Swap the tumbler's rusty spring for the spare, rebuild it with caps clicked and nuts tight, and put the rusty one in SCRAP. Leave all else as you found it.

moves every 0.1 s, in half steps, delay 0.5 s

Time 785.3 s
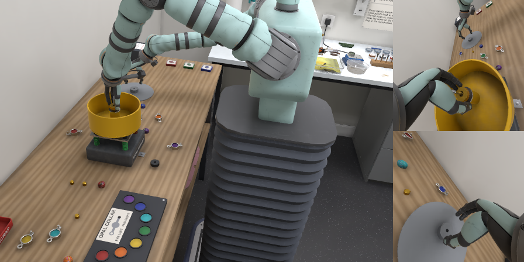C534 R444690616500600500400500500050t513508605i518571606m503570605e540631622 L444656509506599489545487412037t513486605i518436605m503436605e481551462

L503498492498612500500e475578480
Re496502498 L501498490498612500500e481576507
L503498492500610500500
L504498496500612500500
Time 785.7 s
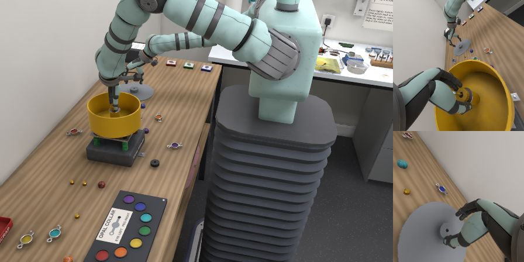C534 R444690616500600500400500500050t513508605i518571606m503570605e540631622 L444656510502599488518488402037t513486605i518436605m503436605e479553461

L504496498498612500500
L506496498498612500500
L504496496500612500500e512526561
L502498496500612500500
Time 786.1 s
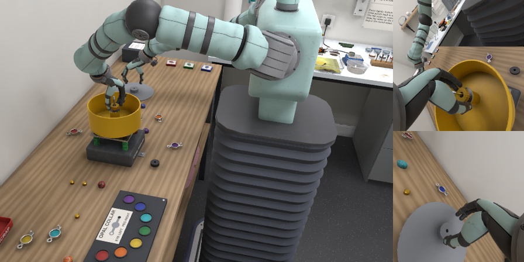C534 R444690616500600500400500500050t513508605i518571606m503570605e540631622 L443656509492599491438488422037t513486605i518436605m503436605e475568457

L502498496498614502500t500497500i500502500m500503500
L502496496498614502500t500495500i500505500m500505500
L502496498498614502500t500495500m500505500
L500498498500614502500t500495500i500504500m500505500
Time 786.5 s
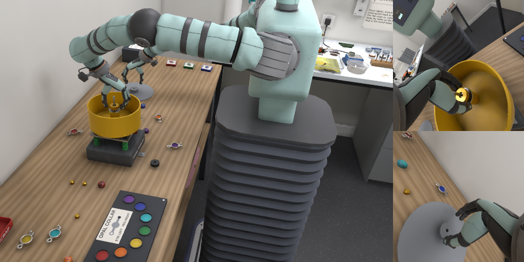C534 R444690617500600500400500500050t513508605i518571606m503570605e540631622 L443656509488599500401488496037t513486605i518436605m503436605e475576471

L502496498500604500500t500495500i500504500m500505500
L502496496500564500500t500501500i500504500m500505500
L502496496500520500500t500498500i500501500m500501500
L502498498500502500500t500490498i500505499m500501499
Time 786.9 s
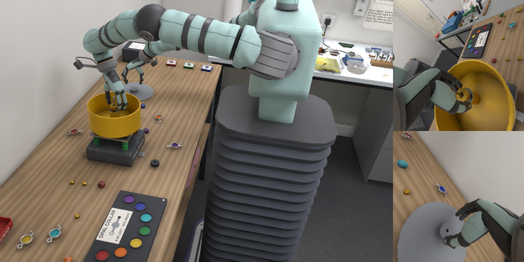C534 R444690616500600500400500500050t513508605i518571606m503570605e540631621 L443656509492599509432488573033t513484605i518438605m503438605e478575480

L502498498t501483496i499508498m500502499
L502498498500492500500t501483495i499510497m501504498
L502496496500450500500t500485496m501505499
L504496494500408500500t500488497i500508498
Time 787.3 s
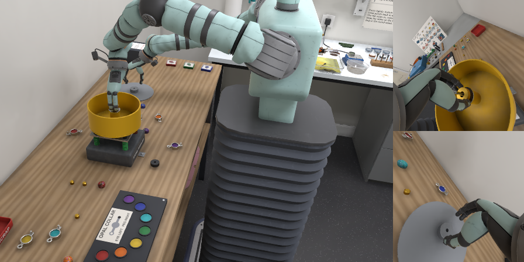C534 R444690616500600500400500500050t513508605i518571606m503570605e540631621 L443656509500599512497488599025t513481605i518442605m503444605e480566480

L504498496500392500500i500508498
L504498496500388500500t503485496i500509498
L504496496502386502500t504484495i499510497m500505498
L504496496500386502500t505483495
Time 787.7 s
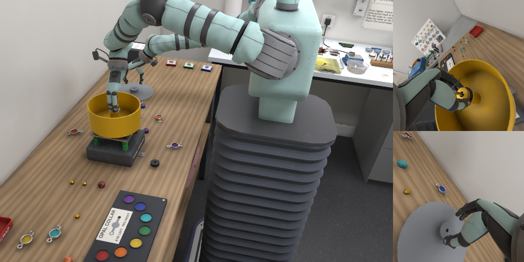C534 R444690617500600500400500500050t513508605i518571606m503570605e540631621 L443656509500599512496488599023t513478604i518442605m503443605e480567481

L504498496500388500500
L504498496502388500500
L504498496502386500500
L502496496502386500500
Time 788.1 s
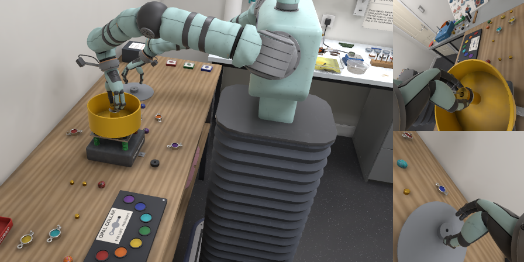C534 R444690617500600500400500500050t513508605i518571606m503570605e540631621 L443656509491599508428488568022t510478604i518443605m504444605e478576479

L502496498502386500500
L502498498502386500500e503468430
L502496498502386500500t506483495
L502496498500386500500
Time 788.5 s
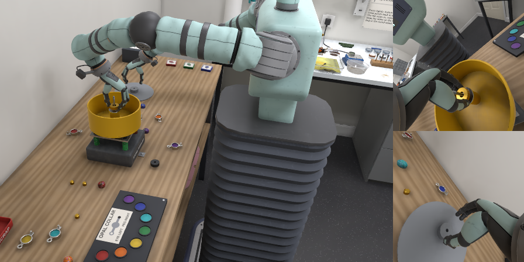C534 R444690617500600500400500500050t513508605i518571606m503570605e540631621 L443656509488599498401487490022t511479604i518444605m503445605e475578468

L504498500500386500500
L504496500502394500500
L504496498502428502500
L504496498500462502500
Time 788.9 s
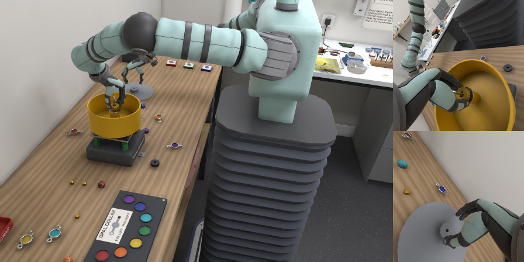C534 R444690616500600500400500500050t513508605i518571606m503570605e540631622 L443656509493599489444487418022t511478604i518443605m503444605e474572451

L504496500500478500500
L504496500500482500500
L504496498500482500500
L504496498500482500500
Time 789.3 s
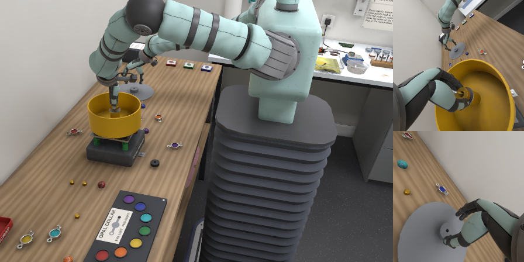C534 R444690616500600500400500500050t513508605i518571606m503570605e540631622 L443656509504599488524488404022t512478604i517443605m503444605e477559450

L504496498498482500500
L504496498498482502500
L504496500500482502500
L504496500502484500500
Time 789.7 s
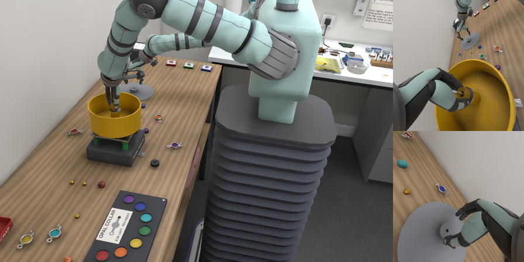C534 R444690616500600500400500500050t513508605i518571606m503570605e540631621 L443656509506599490545488412022t513478604i517443605m503445605e479553456

L504496500500482500500e503500514
L502496500498482500500
L502496500498456500500e508492525
L502496500500418500500e511492537
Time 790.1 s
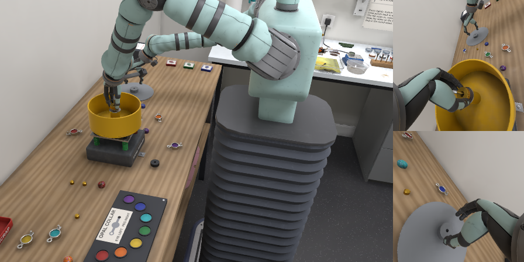C534 R444690616500600500400500500050t513508605i518571606m503570605e540631622 L443656509507599490557488419022t513478604i517443605m503445605e481550461

L500496500500394500500e506502533
L500496500500386502500t503484496e493520514
L502496498498386500500t502492498i500505499m500502499e484536503
L502496496498388498500t501500500i500499500m500499500e490534521
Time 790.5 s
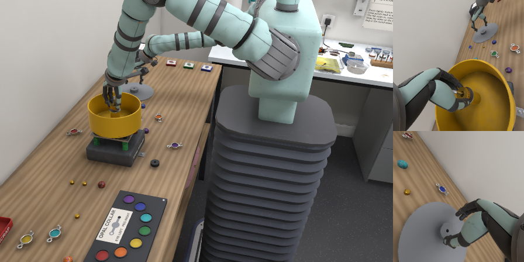C534 R444690616500600500400500500050t513508605i518571606m503570605e540631622 L443656509509599491568488427022t513478604i517443605m503445605e482549465

L502496498500418500500t501501500i500498500
L504496500500464500500t501501500i500498500m500498500
L504496498498522500500t501501500i500497500m500498500
L502498498500576500500t501502500i500496500m500497500
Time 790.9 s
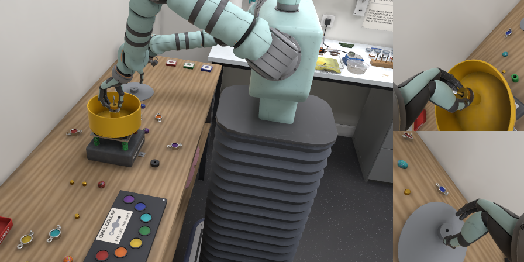C534 R444690616500600500400500500050t513508605i518571606m503570605e540631622 L443656509512599500599488491022t513479604i517443605m503445605e482550469

L502498498502604500500t500505500i500494500m500493500
L504498498502612500500i500496500
L504498498500614500500i500499500m500496500e491510433
L504498498500614500500m500499500
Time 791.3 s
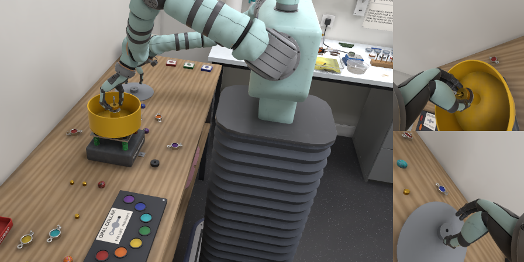C534 R444690617500600500400500500050t513508605i518571606m503570605e540631622 L443656509511599506587487548026t513481605i518441605m503443605e482554473

L504498498502588500500e507482509
L502496500502550500500
L502496502502528500500
L502496502502520502500
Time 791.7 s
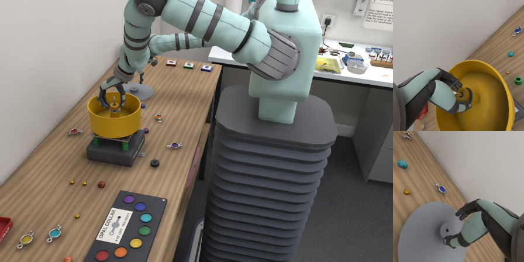C534 R444690616500600500400500500050t513508605i518571606m503570605e540631622 L443656509512599497597487481036t513484605i518436605m503437605e479555458

L502496498500520502500e505496520
L504498494500520500500e501500508
L505498492500520498500e498506500
L502498496500520500500e496508498
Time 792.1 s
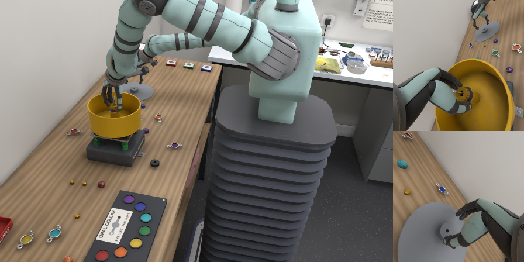C534 R444690616500600500400500500050t513508605i518571606m503570605e540631622 L443656509509599490566487426037t513486605i518436605m503435605e480551458

L502498498500520500500
L502498498500520500500
L502498498500522500500
L504496500500548500500e491520491
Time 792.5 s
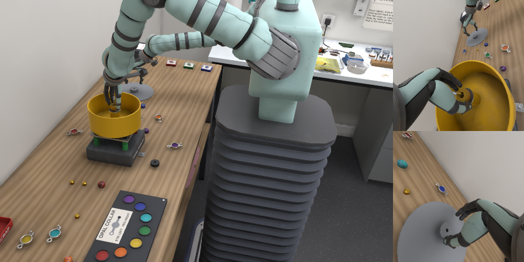C534 R444690616500600500400500500050t513508605i518571606m503570605e540631621 L444656510506599490553488416037t513486605i518436605m503435605e481550463

L504496500502586500500e480544476
L504498496500608500500e474564466
L503498492500612500500e476574474
L501498490500610500500e480572505
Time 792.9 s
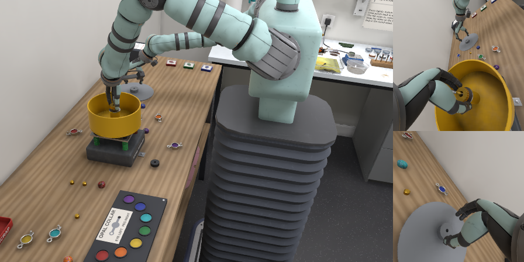C534 R444690616500600500400500500050t513508605i518571606m503570605e540631621 L444656509505599489540488409037t513486605i518436605m503435605e480551462

L503498492500612500500e488568531
L504498496498612500500e498554554
L504498496498612502500
L504498498500612500500e509538569
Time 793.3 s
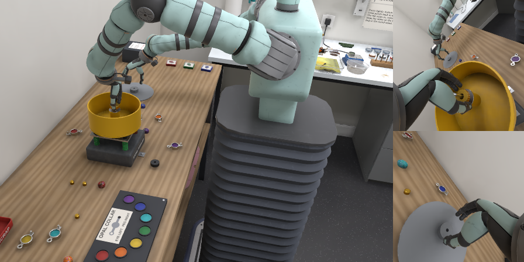C534 R444690616500600500400500500050t513508605i518571606m503570605e540631622 L444656510498599488483488402037t513486605i518436605m503435605e477559457

L504496498500612500500
L504498496498612500500e514518555
L502496496498614502500t500498500m500501500
L502498496500614502500t500495500i500504500m500505500
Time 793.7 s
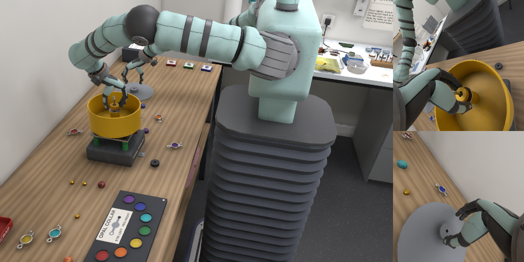C534 R444690616500600500400500500050t513508605i518571606m503570605e540631621 L443656509490599494415488449037t513486605i518436605m503435605e474572462

L502496496498614500500t500495500
L502496498498612500500t500495500i500504500m500505500
L500496498500610500500t499500500i500504500m500505500
L500498496500578500500i500504500m500505500
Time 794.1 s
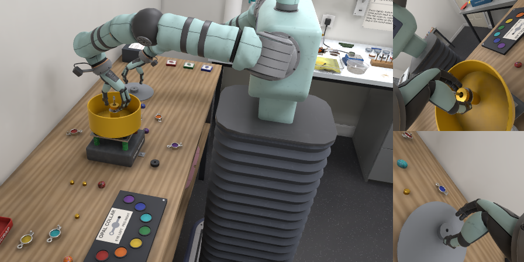C534 R444690617500600500400500500050t513508605i518571606m503570605e540631622 L443656509489599504406488531037t513486605i518436605m503435605e476577475

L502498496500532500500i500504500m500505500
Li500498500m500505500
Lt500495499i500501500m500501500
Lt501489498i500505499m500501499
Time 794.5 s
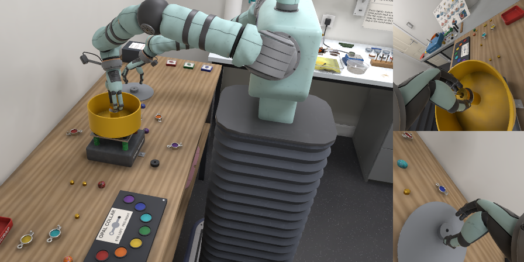C534 R444690617500600500400500500050t513508605i518571606m503570605e540631622 L443656509496599511463488592028t513481605i518440605m503440605e479571480

Li500505499
Lm500503498
Lt500491498i500505499e510492521
Lt500490498i500506499m501504499e519484538
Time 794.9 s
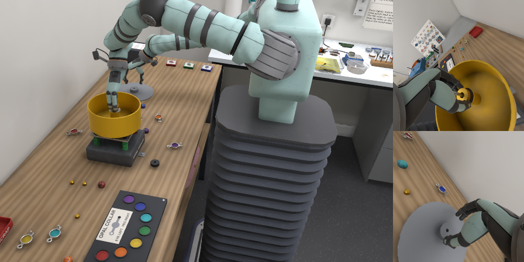C534 R444690616500600500400500500050t513508605i518571606m503570605e540631622 L443656509500599512498488599026t513483605i518443605m503445606e480566480

Le521486540
L502496498500494502500t500488498i499506499m500505499e523490540
L504496498500456502500i499506498e497522508
Re496498498 L504496498502412500500e468558466
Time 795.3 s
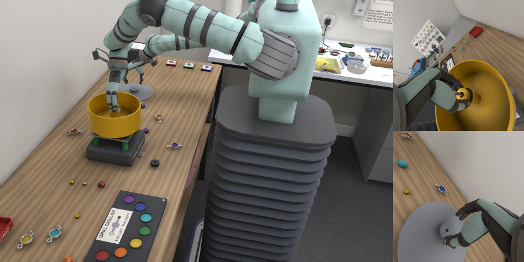C534 R444690617500600500400500500050t513508605i518571606m503570605e540631622 L443656509500599512498488599023t513480604i518443605m503444605e480566480

L504498496502392500500t501488497i499509498m501506498e462574447
L504498496500386500500t501487496i499510497m501507497
L504498496500386500500t501485495i500511497m501508497
L506498498500388500500i500510497
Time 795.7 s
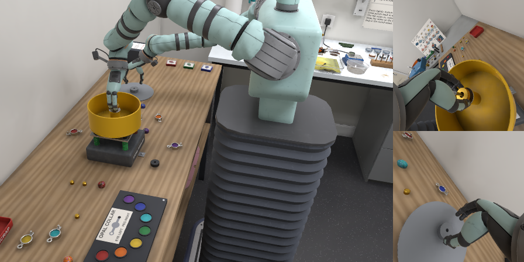C534 R444690617500600500400500500050t513508605i518571606m503570605e540631622 L443656509499599512496488599023t513480604i518444605m504444605e484563488

L504498498502386500500
L502498498502386500500t501487497i499507498m500506498
L502496498500388500500t501489498i499505499m500505499
L502496498500388500500t502487497i499507498m500506498
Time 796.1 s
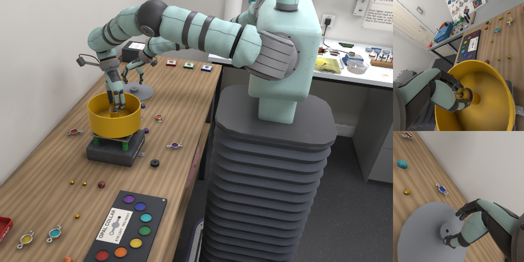C534 R444690616500600500400500500050t513508605i518571606m503570605e540631622 L443656509491599508429488570022t512479605i517444605m503444605e478575480

L500498498502388500500t502485497i499508498
L500498498502388502500t503484495i499509497m500507497
L500498496500388502500
L500498498502388500500t502484496
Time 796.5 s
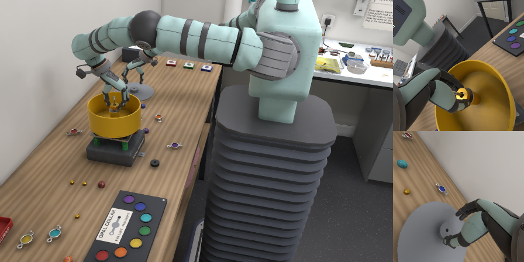C534 R444690617500600500400500500050t513508605i518571606m503570605e540631622 L444656509488599498401488491022t512479604i518445605m504445605e475577468

L500498498502386500500t502485496
L500496498500392502500
L502496498500424502500
L502496496500462502500
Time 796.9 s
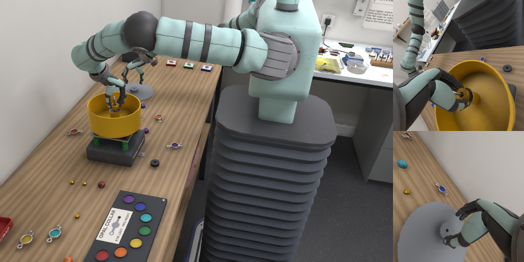C534 R444690616500600500400500500050t513508605i518571606m503570605e540631622 L444656509493599489443487419022t513479604i518444605m503445605e474572451

L502496496500478500500
L502498496500482500500t501490498i500506499m501505499
L502496496500482502500
L502496496498482502500t501489497
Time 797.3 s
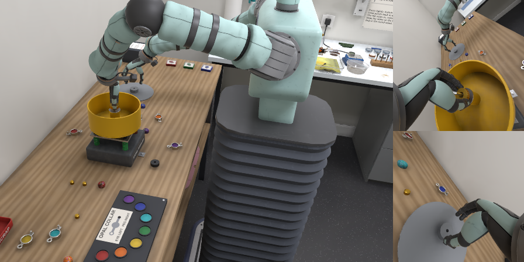C534 R444690616500600500400500500050t513508605i518571606m503570605e540631622 L443656510504599488523488404022t513479604i518444605m503445605e477559450

L502498498498484500500t501489498m500506498
L502498498500484500500t501490498
L502498498500482500500
L502498498500482500500
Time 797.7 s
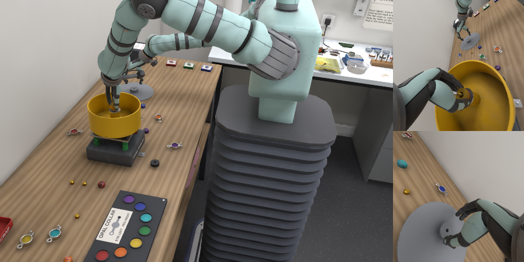C534 R444690616500600500400500500050t513508605i518571606m503570605e540631622 L443656509506599490545488412022t513479604i518444605m503445605e479553456

L502496498500482500500t502489497e505496516
L502496498500482500500t502488497e502500506
L502498498500460500500t502489497
L500496496500422500500e511492539
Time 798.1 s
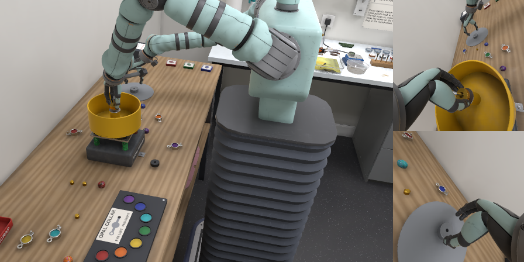C534 R444690617500600500400500500050t513508605i518571606m503570605e540631622 L443656509507599490557488419022t512480605i518444605m504444605e481550461

L500496496500396500500t502488497e507500537
L500498498500386500500t501486497i499507498m500506498e493520514
L502500496500386500500t501485496i499509497e482538499
L502498494500386500500t501484496e478548496
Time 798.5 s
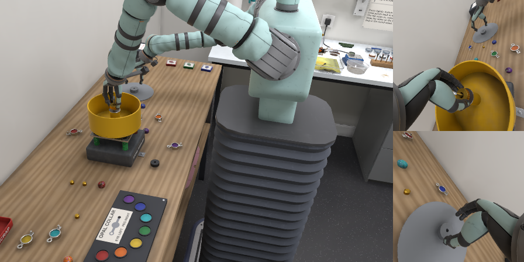C534 R444690616500600500400500500050t513508605i518571606m503570605e540631622 L443656510508599491567488427022t512480604i518445605m503445605e482549464

L502498496500412500500m501507497e484542505
L504498498500458500500
L504494498
L504488498
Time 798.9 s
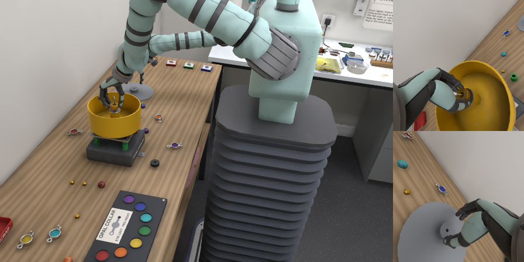C534 R444690617500600500400500500050t513508605i518571606m503570605e540631622 L443656509512599499599488489022t513479604i518444605m503445605e483549469

L502488498
Lt500488497i500508498m500506498
Lt500489497i500507498
Lt500490498
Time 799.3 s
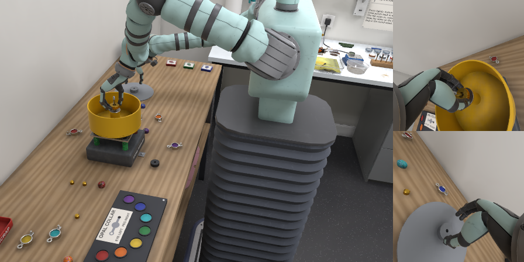C534 R444690616500600500400500500050t513508605i518571606m503570605e540631622 L443656509511599506587488548022t514479604i518444605m503445605e480556469

Li499506498
R503486488 L502492498
R502472472 L502484498
R502460450 L502468498
